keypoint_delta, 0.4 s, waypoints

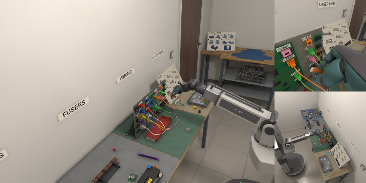R 235 864 1517, -64 77 4, 6 0 100, 0, tips 19 35 122, 16 60 122, 7 33 70, -8 29 65, -16 31 57. Base. Camera 1964, -3 47 88, 100 6 0

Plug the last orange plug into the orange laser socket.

R484486519503500547515500544t501519491i503482494m500500500r500500499l501500501 B500500500
